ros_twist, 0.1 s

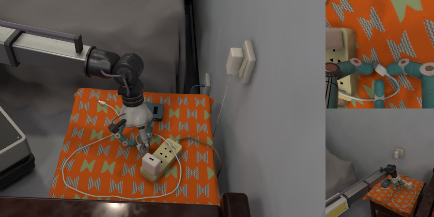R 788 405 571, 32 -10 -94, -89 31 -33, 26, tips 0 -21 133, 18 11 133, -18 10 133. Camera 1221 9 1382, -45 50 -74, 69 72 6

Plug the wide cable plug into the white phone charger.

twist: {linear: {x: 0.000, y: 0.000, z: -0.019}, angular: {x: 0.00, y: 0.00, z: 0.00}}
gripper: {position: 0.026}
thumb: {thumb_x: 0.000, thumb_y: 0.000, thumb_z: 0.000}
index: {index_x: 0.000, index_y: 0.000, index_z: 0.000}
middle: {middle_x: 0.000, middle_y: 0.000, middle_z: 0.000}
